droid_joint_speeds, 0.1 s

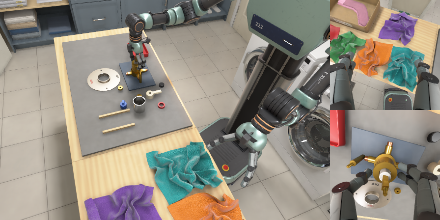R joints 11 42 87 41 -98 -91, 459 -482 99, 0 0 -100, 1 100 0, 56, tips 0 -37 145, 12 36 147, -12 36 146. L joints 24 0 113 0 -102 90, 603 238 279, 58 0 -82, 0 -100 0, 126, tips 0 75 145, 12 -74 147, -12 -74 147. Torso joints 792. Base. Camera 994 346 933, -43 -46 -78, -78 62 7

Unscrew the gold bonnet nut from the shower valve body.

[-0.05, 0.01, 0.07, -0.04, 0.05, 2.04, 0.55, 0.000, 0.000, 0.000, 0.000, 0.000, 0.000, 0.000, 0.000, 0.000, 0.00, 0.00, 0.01, 0.00, 0.00, 0.00, 0.00, 0.000, 0.000, 0.000, 0.000, 0.000, 0.000, 0.000, 0.000, 0.000, 0.000, 0.000, 0.000, 0.00]
